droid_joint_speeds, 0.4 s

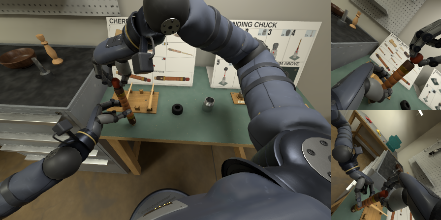R joints 86 40 -55 128 77 -79 24, 435 -41 1099, 25 6 -97, 50 85 18, 16, tips 15 31 124, 24 63 125, 6 62 125, -10 43 56, -22 41 51. L joints 48 45 -74 135 -3 -43 143, 440 -39 977, 12 -96 -25, -99 -12 -1, 20, tips 15 -29 125, 24 -64 125, 6 -64 126, -10 -43 56, -22 -42 51. Torso joints 633. Base. Camera 118 -34 1337, 55 -28 -79, -45 -89 0

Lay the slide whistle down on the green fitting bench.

[-0.01, 0.01, 0.00, 0.00, -0.01, 0.01, -0.01, 0.99, 0.000, 0.000, 0.000, 0.000, 0.000, 0.000, 0.000, 0.000, 0.000, 0.000, 0.000, 0.000, 0.000, 0.000, 0.000, 0.00, 0.00, 0.00, 0.00, 0.00, 0.00, 0.00, 0.95, 0.000, 0.000, 0.000, 0.000, 0.000, 0.000, 0.000, 0.000, 0.000, 0.000, 0.000, 0.000, 0.000, 0.000, 0.000, 0.000, 0.000, 0.000, 0.000]
